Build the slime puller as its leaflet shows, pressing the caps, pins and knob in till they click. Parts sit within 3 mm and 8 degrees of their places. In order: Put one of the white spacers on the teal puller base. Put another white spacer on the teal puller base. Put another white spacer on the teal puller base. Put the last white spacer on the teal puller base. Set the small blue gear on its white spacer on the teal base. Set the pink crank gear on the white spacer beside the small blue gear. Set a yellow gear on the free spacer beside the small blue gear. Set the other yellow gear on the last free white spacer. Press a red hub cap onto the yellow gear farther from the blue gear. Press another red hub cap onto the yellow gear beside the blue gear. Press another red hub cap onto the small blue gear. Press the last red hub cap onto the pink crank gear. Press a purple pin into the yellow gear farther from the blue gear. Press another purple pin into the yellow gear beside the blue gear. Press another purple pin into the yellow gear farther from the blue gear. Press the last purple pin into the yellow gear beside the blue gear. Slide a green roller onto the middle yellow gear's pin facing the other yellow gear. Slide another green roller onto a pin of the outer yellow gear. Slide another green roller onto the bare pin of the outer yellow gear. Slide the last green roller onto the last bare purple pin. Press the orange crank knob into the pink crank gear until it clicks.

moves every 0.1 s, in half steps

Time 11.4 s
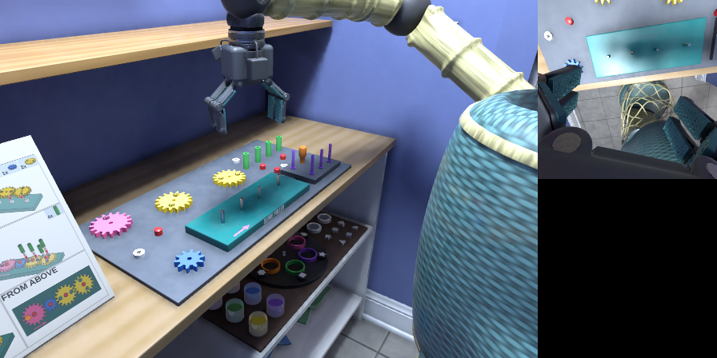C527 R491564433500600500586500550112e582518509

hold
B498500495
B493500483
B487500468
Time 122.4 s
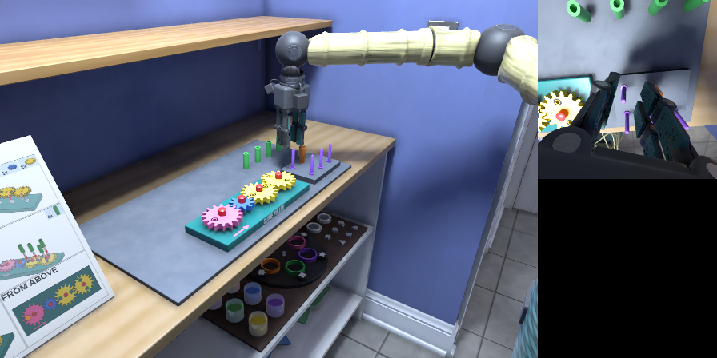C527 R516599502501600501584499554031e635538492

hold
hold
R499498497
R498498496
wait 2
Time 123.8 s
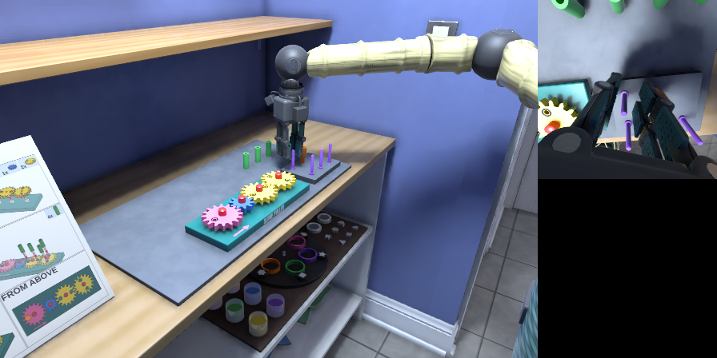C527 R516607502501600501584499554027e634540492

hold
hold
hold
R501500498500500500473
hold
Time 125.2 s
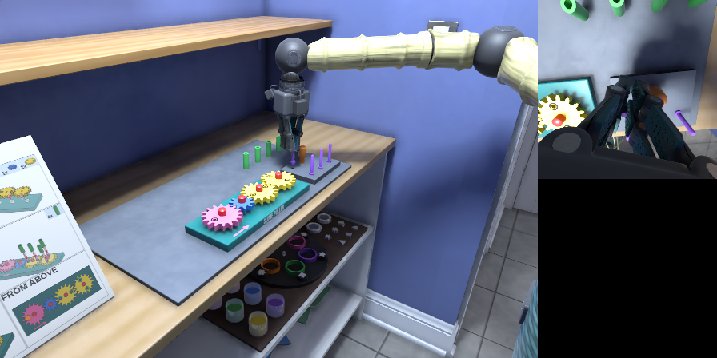C527 R516602502501600501584499554007e634539492

R485464475498518499500
R473460455499534497500
R462474435499546494500
R457490429499550494500e447484493
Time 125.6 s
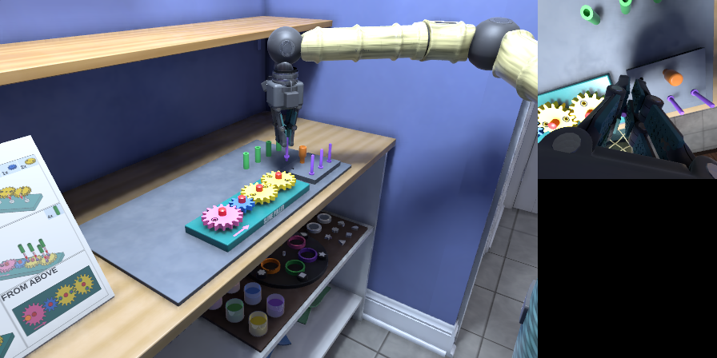C527 R510596493503600500595498532007e628534491

R459498433499548494500e451492493
R466502443499540494500
R472504452499528497500
R479506466500518500500
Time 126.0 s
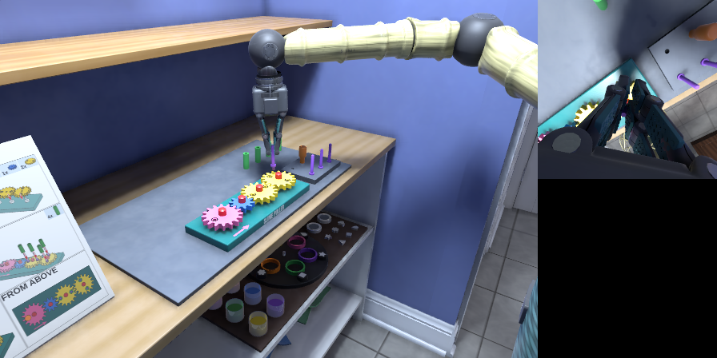C527 R503596481506600499600494505007e619532489

R488508482500510500500
R496506492
hold
hold
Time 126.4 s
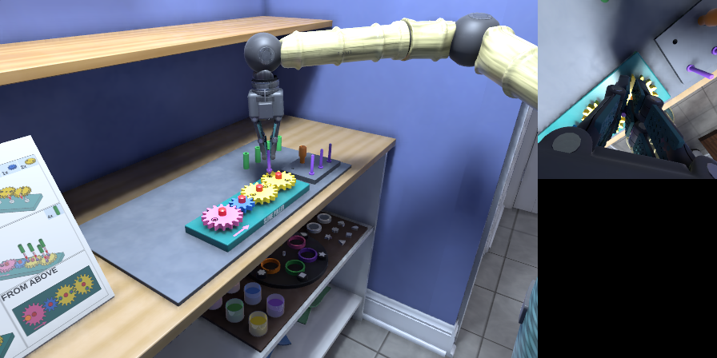C527 R501597477506600498600494498007e617532489

hold
R500500500
R500504500
R499506497
R499508497
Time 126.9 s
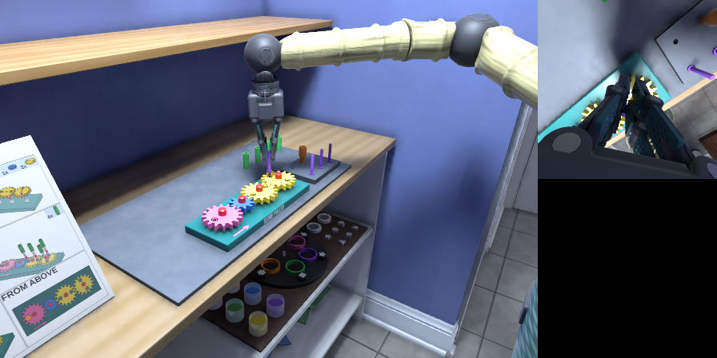C527 R501598477506600498600494498007e617532489

R499508497
R500510500
R500510500
R501510498
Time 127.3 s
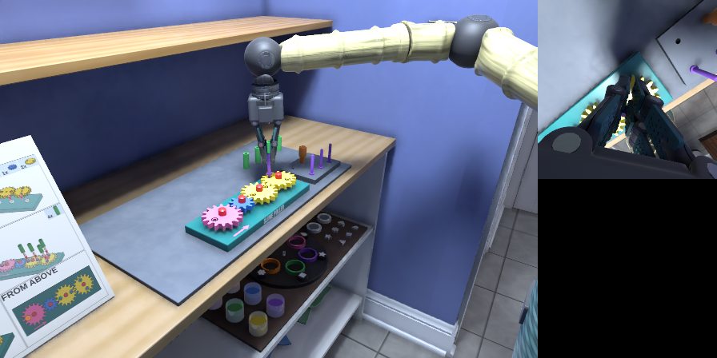C527 R501600477506600498600494498007e617533489

R501512498
R500514500
R500518500
R500520500
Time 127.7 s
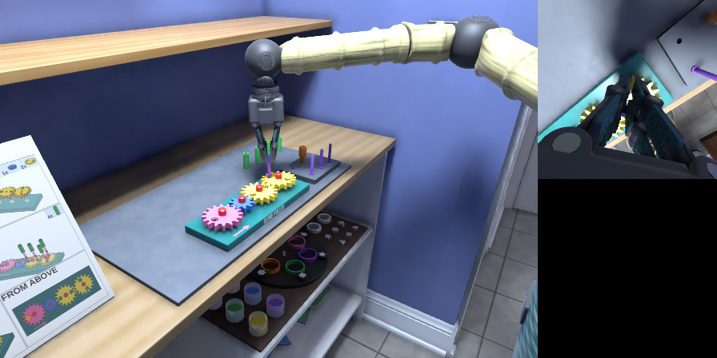C527 R501601477506600498600494498007e617533489

R501520498
R501520498
R501524498
R503530499
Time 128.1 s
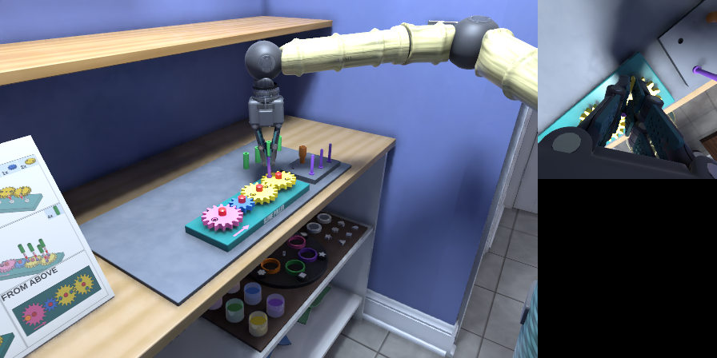C527 R501602477505600498600495498007e617534489

R500502500
hold
R500502500
hold
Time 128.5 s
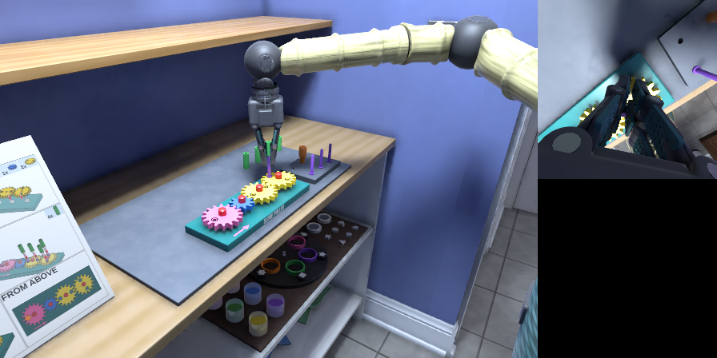C527 R501602477506600498600494498007e617533489

hold
hold
R500500500500500500520
hold
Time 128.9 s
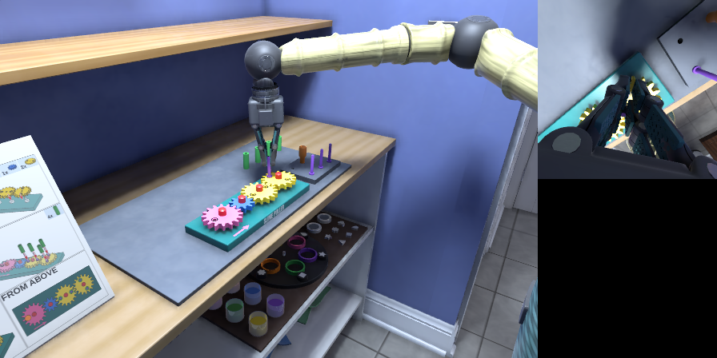C527 R501602477506600498600494498007e617533489

hold
R501496498
R501484498
R502468501
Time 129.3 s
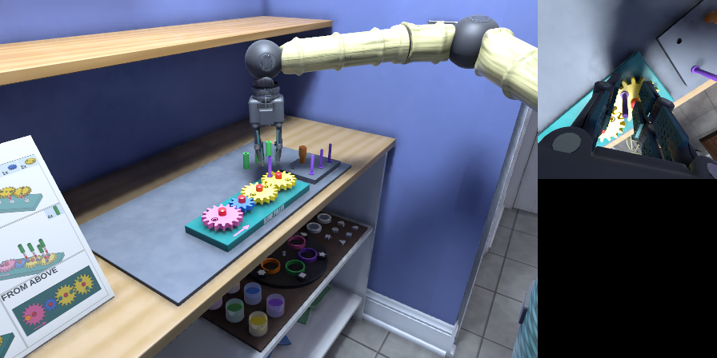C527 R501601477506600498600494498027e617533489

R512450508
R525440520
R549452538502500501500
R568474556
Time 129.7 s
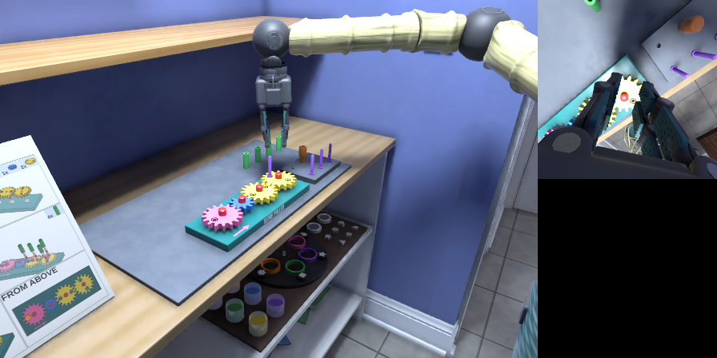C527 R505590481505600498600495498027e624529489

R577490565501500503500
R577498565501500503500e582520508
R578500563501500503500
R577502565502500501500
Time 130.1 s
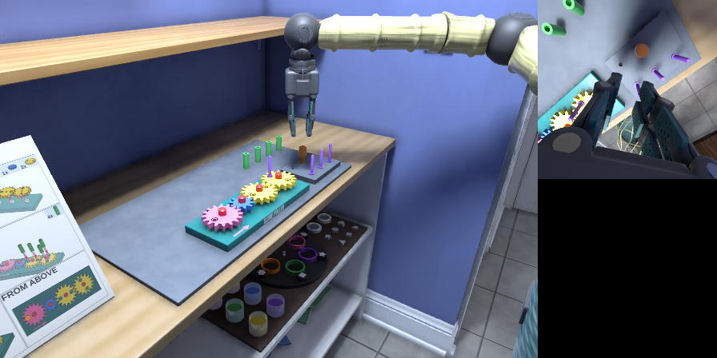C527 R522588495503600499600497498027e642532491

R575508564502500501500
R573516563502500501500
R565528554502500501500
R551536542502500501500
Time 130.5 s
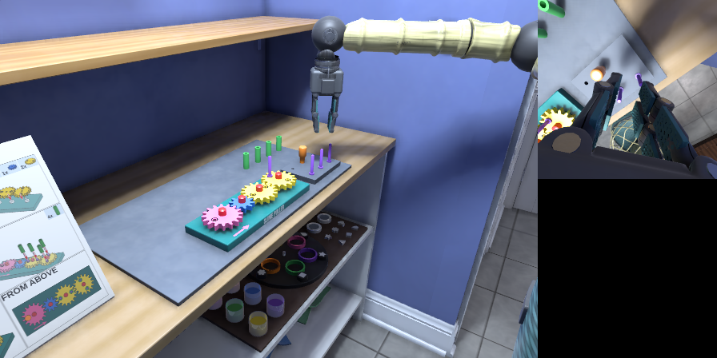C527 R540592510501600500600499498027e657536490

R531538526
R512532511
R503520502
hold
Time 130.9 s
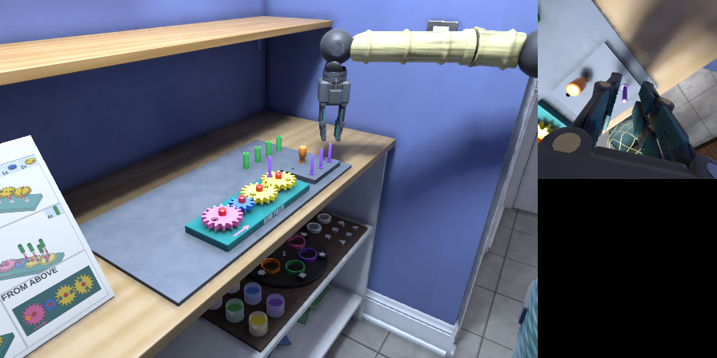C527 R544599514501600500600499499027e661539490

R499498497
hold
R499500497
R499514497
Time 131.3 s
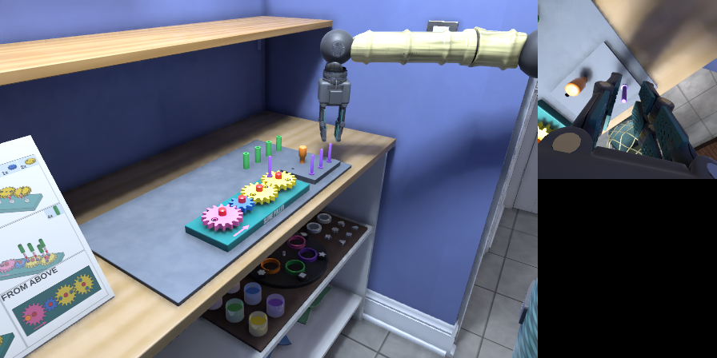C527 R545599514501600500600499498027e661539490

R498526499
R498530499e501518503
R498528499
R501522498
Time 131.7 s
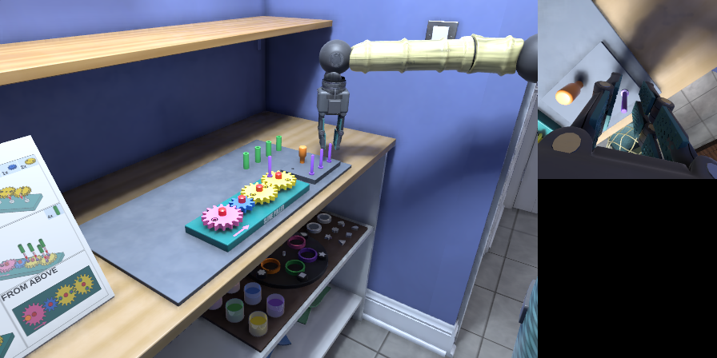C527 R544606514501600500600499498027e661542491

R499512497
R499504497
hold
R500500500
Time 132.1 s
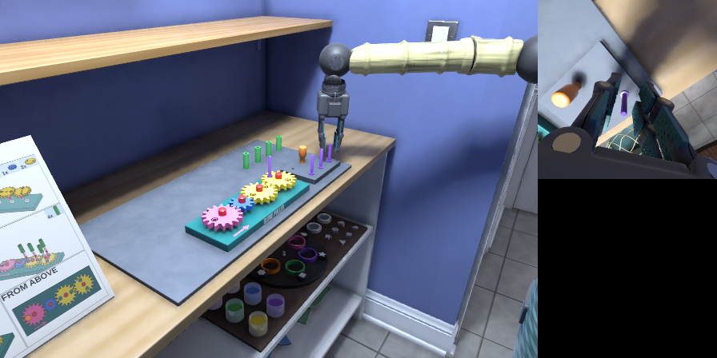C527 R545607514501600500600499499027e661542491

hold
hold
hold
R499498497500502500473
hold
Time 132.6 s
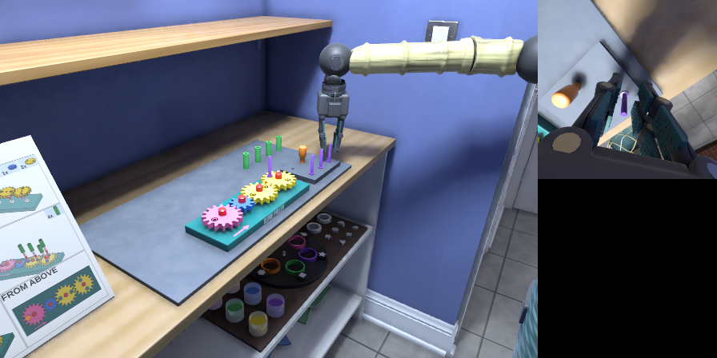C527 R545607514501600500600499498015e661542491

hold
hold
hold
hold
R498488499
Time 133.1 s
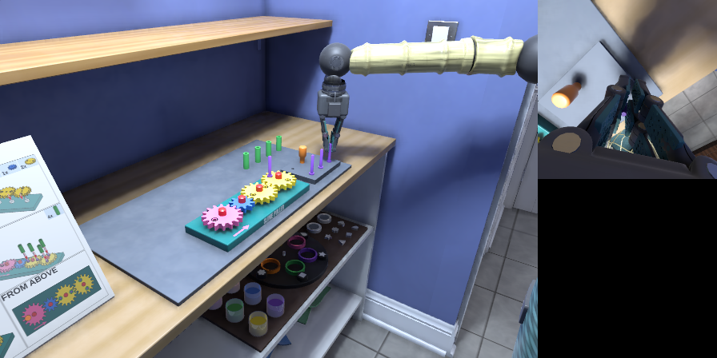C527 R545607514501600500600499498006e661542491

R498466499
R496446495
R490432486
R474428470499498502500
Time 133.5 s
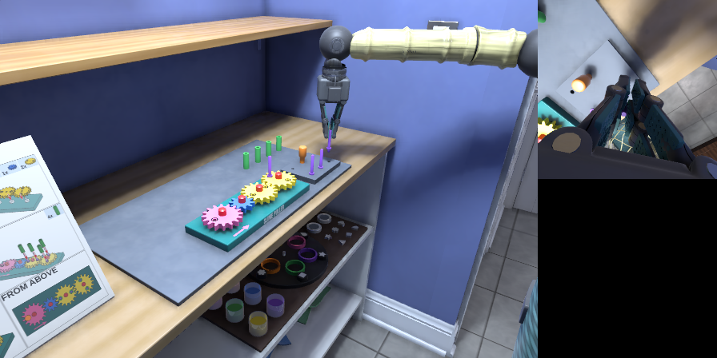C527 R543595512501600500600499498006e661539490

R455434449
R440450435
R434466426497500501500e444480503
R434480423e443484502
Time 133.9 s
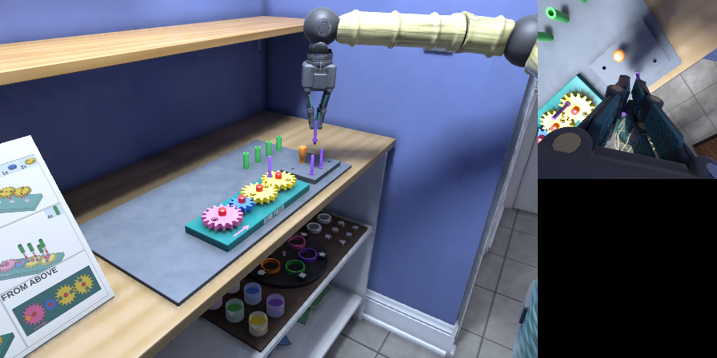C527 R530585498500600499600500498006e651533490

R432490422e441486501
R430496422498500503500
R428498421
R431500421496500502500
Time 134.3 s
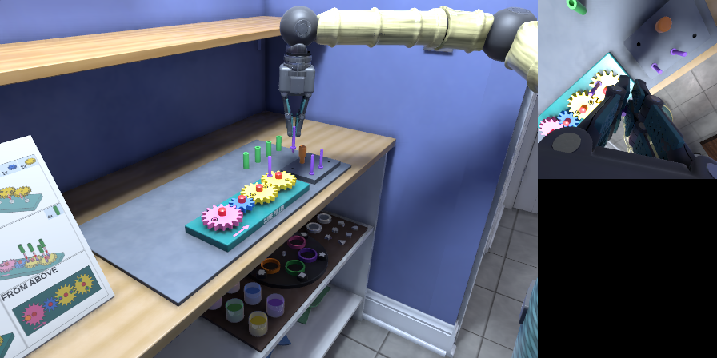C527 R515584480499600498600501498006e637529490

R431502421
R435512429
R444532437499500502500e442508496
R462546457
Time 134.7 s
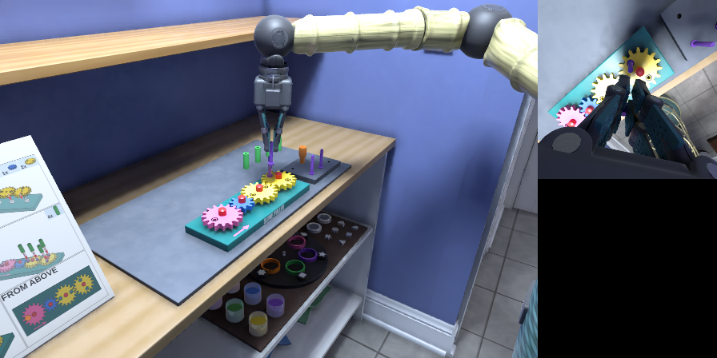C527 R502589466498600497600502498006e622528488

R479550478498500503500
R491542492
R498526496
R499514497
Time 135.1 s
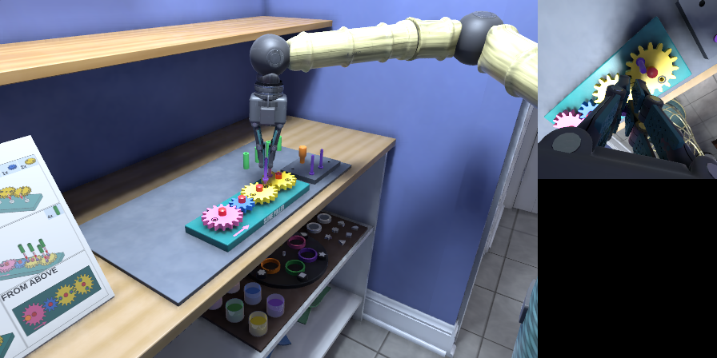C527 R500597464497600496600503498006e619531489

R500504500
hold
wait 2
R498500499
R499504497
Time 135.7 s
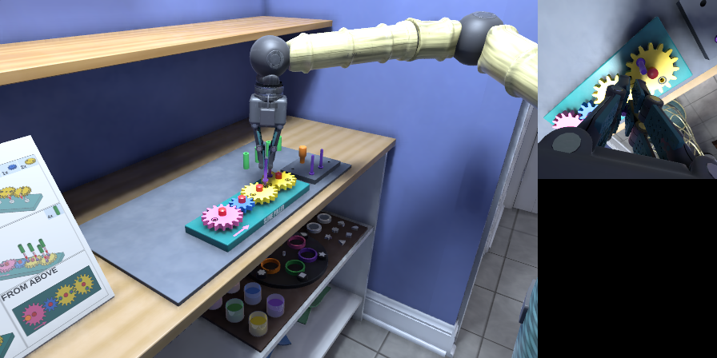C527 R500597464497600496600503498006e619531489

R501506498
R501508498
R500508500
R498510499
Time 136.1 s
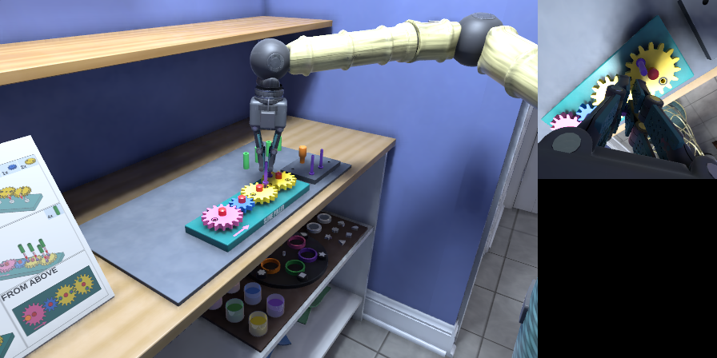C527 R500599464497600496600503498006e619532489

R498510499
R499512497
R499516497
R498518499
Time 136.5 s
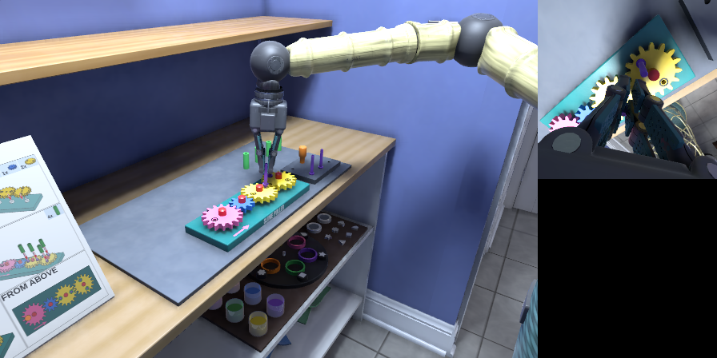C527 R500600464497600496600503498006e619532489

R498518499
R498522499
R498526499
R498530499
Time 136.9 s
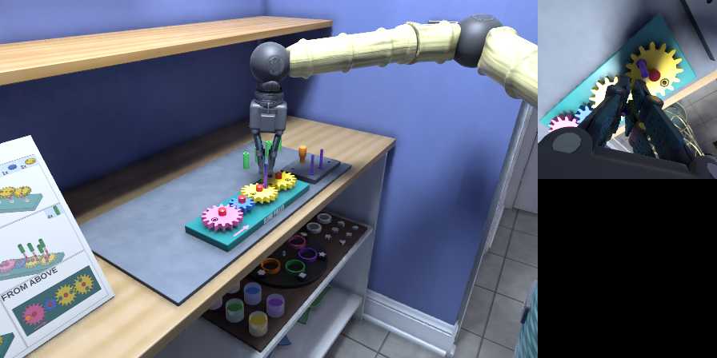C527 R500601464497600495600503498006e618533489

R497500501
R498492499
hold
hold
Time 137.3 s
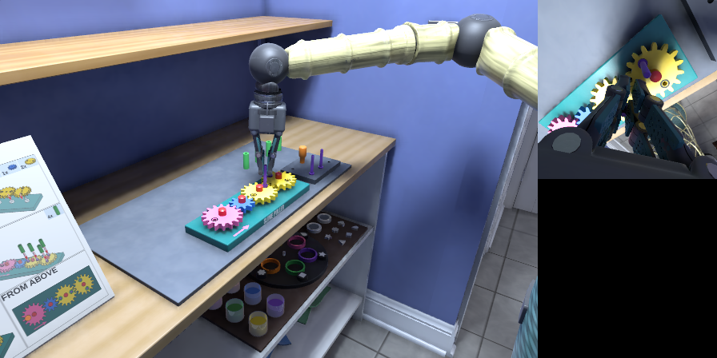C527 R499601464497600496600503498006e618532489

R500498500
hold
R501498498500500500520
hold
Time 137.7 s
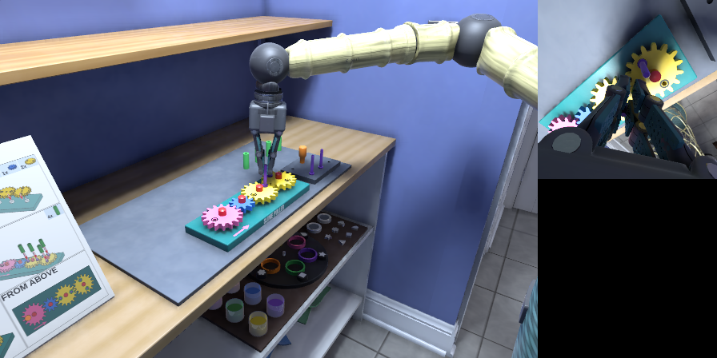C527 R499601464497600496600503498007e618532489

hold
hold
R498494499
R498480499
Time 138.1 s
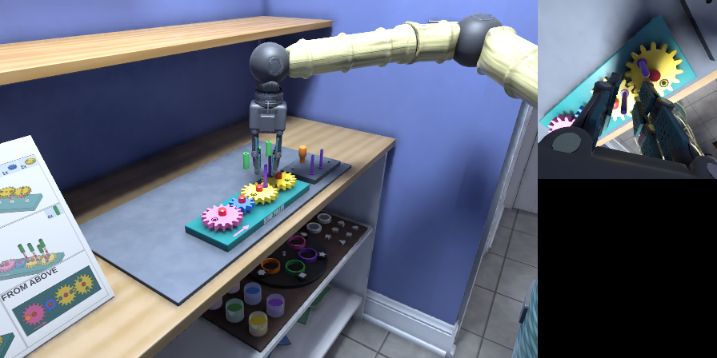C527 R499600464497600496600503498027e618532489

R503458499
R506434502
R518428517501500498500
R541444543
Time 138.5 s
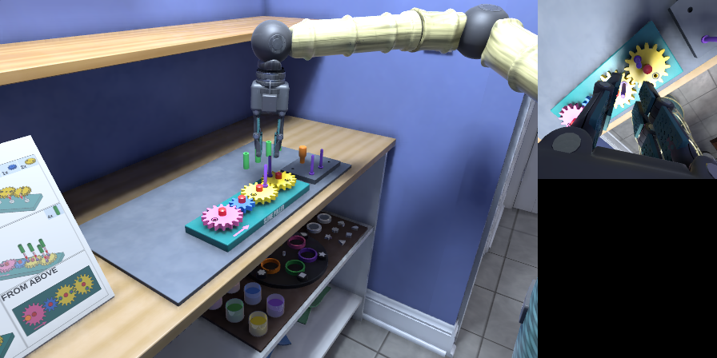C527 R500590464497600496600503498027e621527488

R561468564501502498500
R573486577501502498500e574512509
R574498580502500497500e576520509
R574504580
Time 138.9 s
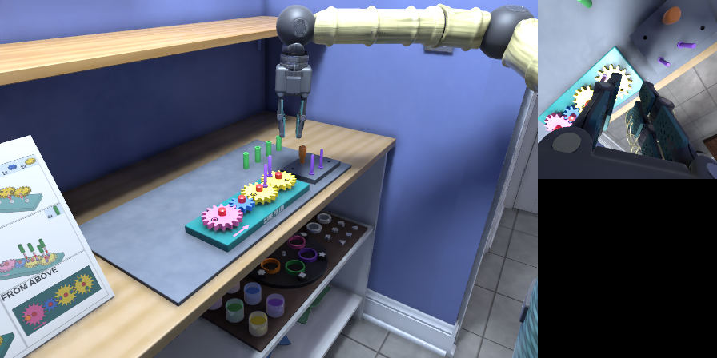C527 R516584481498600497600501498027e637528490

R575510578504500498500
R575518578504500498500
R566532570504500498500
R551548557
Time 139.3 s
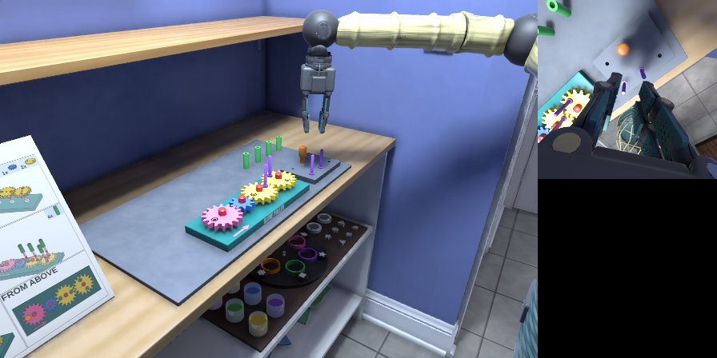C527 R532588498500600499600500498027e652533490

R536556537502500497500
R519550518
R505534506
R500516500
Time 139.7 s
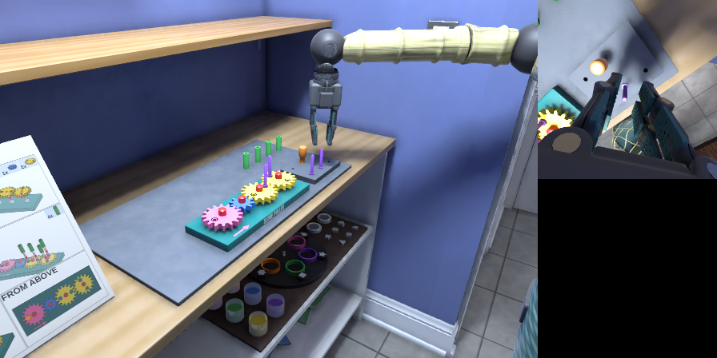C527 R537598504501600500600499498027e656537491

hold
hold
hold
R498512499e499510502
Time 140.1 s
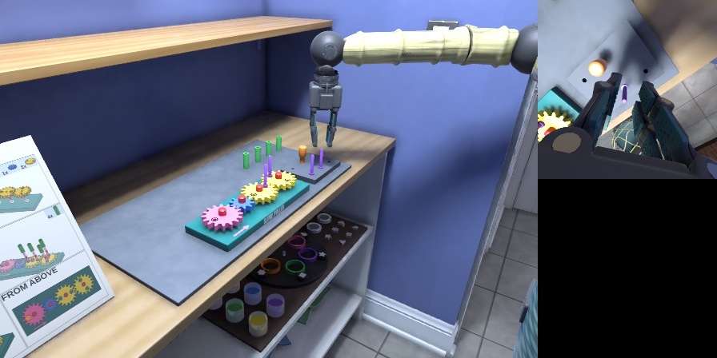C527 R537599504501600500600499498027e656537491

R498526499e501516503
R501532498
R500528500
R498520499
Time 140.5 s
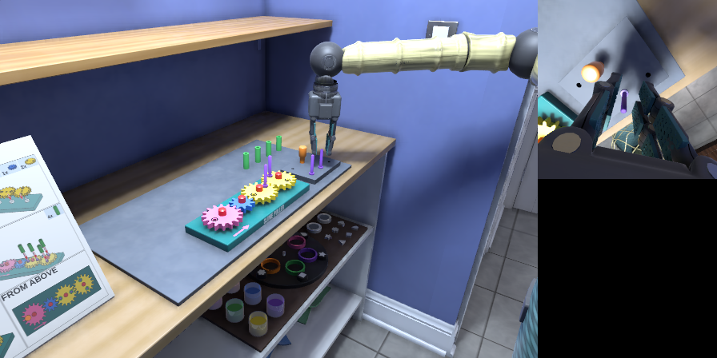C527 R537605504501600500600499498027e656540491

R499514497
hold
hold
R498498499
hold
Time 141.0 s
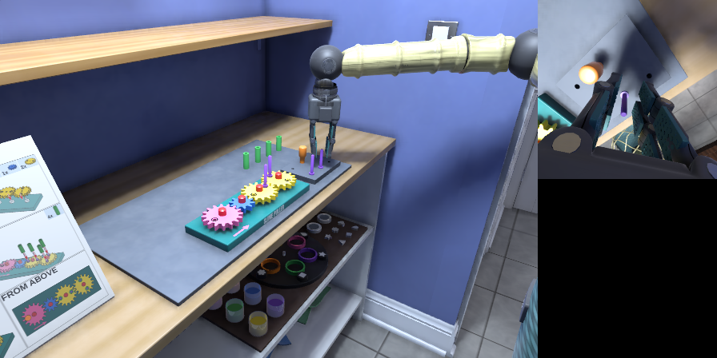C527 R537607504501600500600499498027e656540491

R498498499500500500473
hold
hold
hold
